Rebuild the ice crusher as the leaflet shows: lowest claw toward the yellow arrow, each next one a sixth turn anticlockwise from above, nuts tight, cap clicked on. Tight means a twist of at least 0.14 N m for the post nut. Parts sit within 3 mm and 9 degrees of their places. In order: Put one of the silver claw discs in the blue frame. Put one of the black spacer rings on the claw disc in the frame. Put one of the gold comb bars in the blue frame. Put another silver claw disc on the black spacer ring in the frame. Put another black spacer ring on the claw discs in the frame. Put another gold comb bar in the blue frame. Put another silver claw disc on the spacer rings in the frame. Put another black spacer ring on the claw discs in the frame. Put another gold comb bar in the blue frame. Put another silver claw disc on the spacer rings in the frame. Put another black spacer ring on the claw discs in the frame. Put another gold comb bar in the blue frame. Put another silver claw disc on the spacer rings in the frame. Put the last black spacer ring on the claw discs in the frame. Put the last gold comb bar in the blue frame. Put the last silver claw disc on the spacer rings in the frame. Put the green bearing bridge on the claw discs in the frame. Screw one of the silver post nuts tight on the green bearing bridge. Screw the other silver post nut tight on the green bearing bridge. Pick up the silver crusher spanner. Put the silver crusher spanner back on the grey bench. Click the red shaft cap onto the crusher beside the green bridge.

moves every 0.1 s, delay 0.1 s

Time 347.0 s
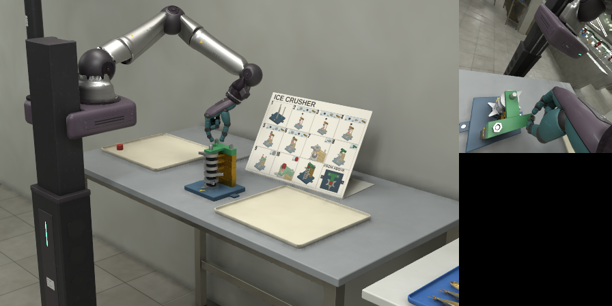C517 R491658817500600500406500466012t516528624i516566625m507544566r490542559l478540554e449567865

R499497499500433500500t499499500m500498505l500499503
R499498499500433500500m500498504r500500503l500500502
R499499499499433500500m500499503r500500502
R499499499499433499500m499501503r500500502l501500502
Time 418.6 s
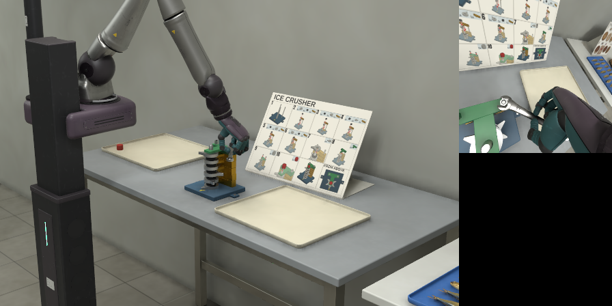C517 R503663784477597512596524490002t517533607i519555609m506545563r490543556l478542551e448528778

R497499501500503500500
R495499501500506500500
R492499501500509499500
R491499501500511499500
R490499501500512500500
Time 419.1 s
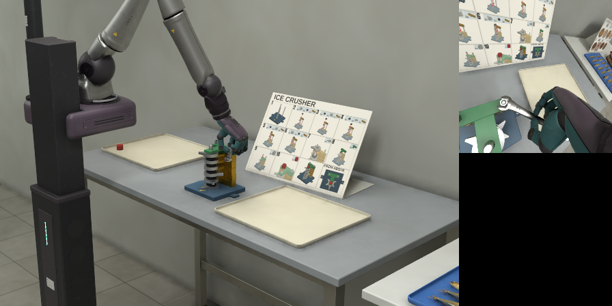C517 R501663784479597514595524481001t517534607i519555609m506545563r490543556l478542551e448527780

R490499502500513500500
R490500502500512500500
R489500503500511500500
R490501502500507501500t501502500i502489494
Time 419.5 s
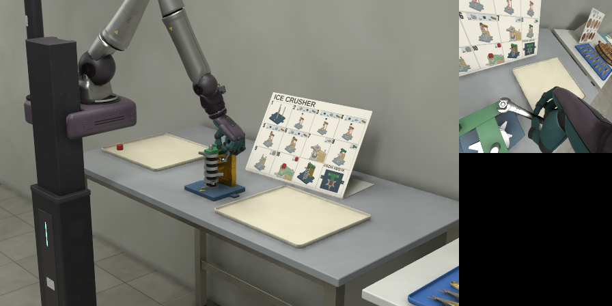C517 R500663785481597517592524467000t517539602i519555609m506545563r490543556l478542551e448526786

Rt501497503i501492496m500499501r500499501l501499501
R494501502t500497503m500499503r500499503l501499502
R495500503500500500500t500498502m500499503r500499503
Rl500499502
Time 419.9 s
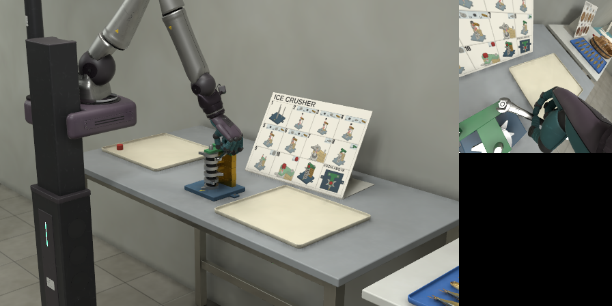C517 R499663785481597517590524464000t518537604i519554609m506544565r490542558l479541553e448525788

Rm500500502
Ri501493496r500500501
R492500503t500498502i500497497m500500503r500500502l501500502
R489499504t500496502i500503498m500501503r500500503l501498503
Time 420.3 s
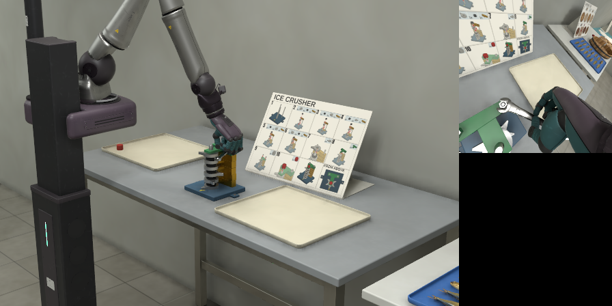C517 R499663785482597517590524464000t518536605i518556609m506544568r490542560l479540555e448525788

R488499505t499495502i499507498m500501504r500498506l501498503
R489499504m500500502r500498504l500498503
R492500503499500499500i500501498m500500502r500499503l500500502
R495500501498501496500m500500502
